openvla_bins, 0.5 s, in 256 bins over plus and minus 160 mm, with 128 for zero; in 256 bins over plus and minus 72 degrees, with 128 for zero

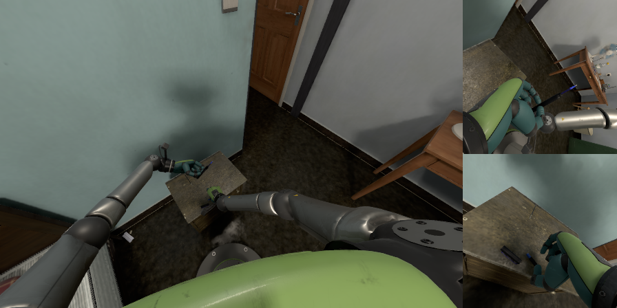R -115 268 943, -7 53 84, -52 -74 42, 15, tips 17 26 106, 17 68 108, 7 44 74, -10 40 66, -22 40 59. L -134 96 725, 82 53 -19, -41 33 -85, 0, tips 18 -36 106, 19 -56 107, 6 -45 62, -10 -43 56, -22 -42 51. Camera 949, 0 -59 -81

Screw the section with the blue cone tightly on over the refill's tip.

128 140 148 125 128 136 41 128 128 128 128 128 128 128 128 128 128 128 128 128 128 128 128 128 128 128 128 128 1 128 128 128 128 128 128 128 128 128 128 128 128 128 128 128
